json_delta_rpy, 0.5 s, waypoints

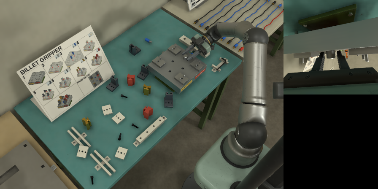R 545 -242 101, 23 88 -42, -97 26 0, 34. Base. Camera -17 663 1251, 40 -40 -82, -71 -71 0

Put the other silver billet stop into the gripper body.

{"arm": {"position": {"x": 0.3, "y": -0.1, "z": 38.7}, "rotation": {"roll": -0.3, "pitch": 0.4, "yaw": 0.0}, "grip": 0.34}, "base": {"forward": 0.0, "left": 0.2, "turn_left": 0.0}}
